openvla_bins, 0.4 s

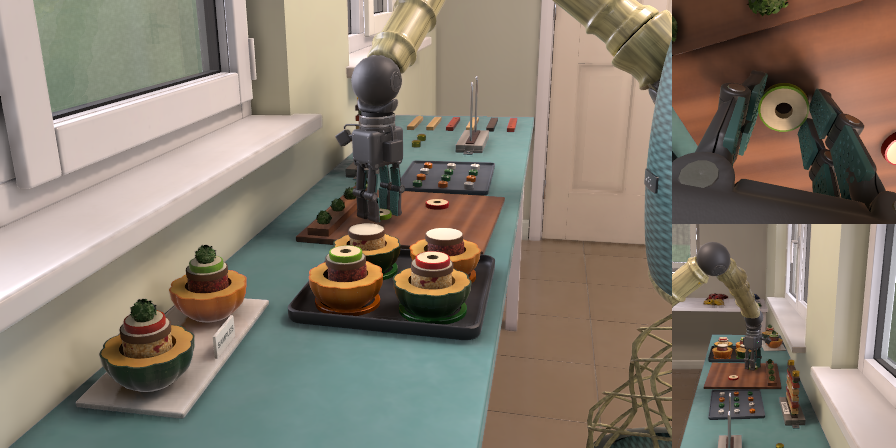R 80 -31 1308, 4 95 32, 76 -23 60, 42. Camera 431, -4 -95 -32

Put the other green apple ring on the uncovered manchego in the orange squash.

139 98 76 128 128 128 93
